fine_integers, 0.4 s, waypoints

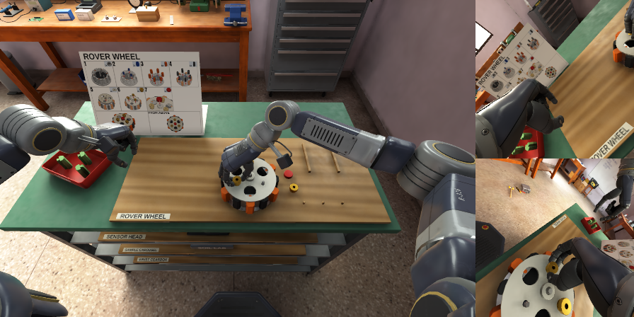R 451 3 98, 0 -1 -100, -23 97 -1, 18, tips 14 30 124, 24 63 125, 6 62 125, -10 41 62, -21 39 56. L 474 297 173, 0 0 -100, -96 26 0, 17, tips 15 -25 124, 15 -69 126, 6 -43 74, -10 -40 66, -21 -39 59. Base. Head 0 52. Camera 109 1 637, 61 0 -79, 0 -100 0
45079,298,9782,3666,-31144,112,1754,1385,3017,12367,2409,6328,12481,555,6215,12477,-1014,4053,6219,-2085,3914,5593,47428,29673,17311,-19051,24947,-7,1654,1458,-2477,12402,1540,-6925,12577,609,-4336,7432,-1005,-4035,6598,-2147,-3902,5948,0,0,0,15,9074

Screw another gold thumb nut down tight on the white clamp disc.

45007,315,9829,-6661,-30691,40,281,1776,5081,11685,2173,5140,12117,532,5143,12017,-1016,4057,5948,-2068,3987,5292,47425,29696,17331,-19047,24938,9,1675,1448,-2490,12401,1528,-6898,12571,600,-4350,7458,-1010,-4054,6601,-2126,-3915,5999,-3,-4,0,28,9068
